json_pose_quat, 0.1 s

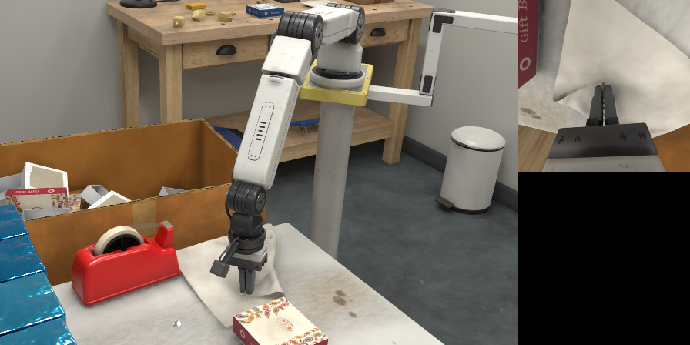R 655 -84 765, 1 5 -100, -14 -99 -5, 2. Camera 1634 124 1497, -88 -18 -44, -22 97 5
{"arm": {"position": [0.655, -0.084, 0.765], "rotation": [0.025, -0.997, 0.071, -0.003], "gripper": 0.002}}

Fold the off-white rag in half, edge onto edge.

{"arm": {"position": [0.653, -0.089, 0.762], "rotation": [0.028, -0.997, 0.071, -0.004], "gripper": 0.000}}
